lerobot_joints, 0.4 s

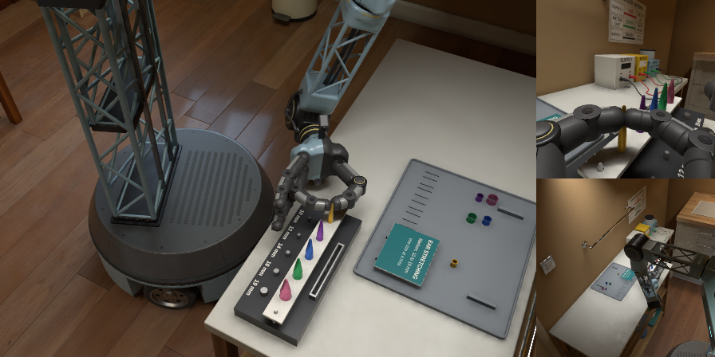R joints 28 87 -5 110 52 -101 107, 454 -494 95, 20 -98 7, -98 -20 0, 0, tips 0 -13 158, 30 94 176, 0 8 160, -30 99 175. Torso joints 666. Base. Camera 406 -1126 881, -7 66 -75, 100 10 0
{"j1.pos": 27.5, "j2.pos": 87.3, "j3.pos": -4.8, "j4.pos": 110.0, "j5.pos": 52.4, "j6.pos": -101.3, "j7.pos": 106.5, "grip.pos": 0, "thumb_x.pos": 0.0, "thumb_y.pos": -13.2, "thumb_z.pos": 157.6, "index_x.pos": 30.3, "index_y.pos": 94.4, "index_z.pos": 176.5, "middle_x.pos": 0.0, "middle_y.pos": 7.9, "middle_z.pos": 159.8, "ring_x.pos": -30.3, "ring_y.pos": 98.8, "ring_z.pos": 175.0, "t1.pos": 665.9, "forward.pos": 0.0, "left.pos": 0.0, "turn_left.pos": 0.0}

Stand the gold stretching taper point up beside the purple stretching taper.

{"j1.pos": 27.5, "j2.pos": 86.7, "j3.pos": -4.8, "j4.pos": 110.8, "j5.pos": 52.4, "j6.pos": -101.4, "j7.pos": 106.6, "grip.pos": 0, "thumb_x.pos": 0.0, "thumb_y.pos": -14.2, "thumb_z.pos": 157.6, "index_x.pos": 30.3, "index_y.pos": 95.1, "index_z.pos": 176.1, "middle_x.pos": 0.0, "middle_y.pos": 8.9, "middle_z.pos": 159.9, "ring_x.pos": -30.3, "ring_y.pos": 99.0, "ring_z.pos": 175.2, "t1.pos": 666.0, "forward.pos": 0.2, "left.pos": 0.0, "turn_left.pos": 0.0}
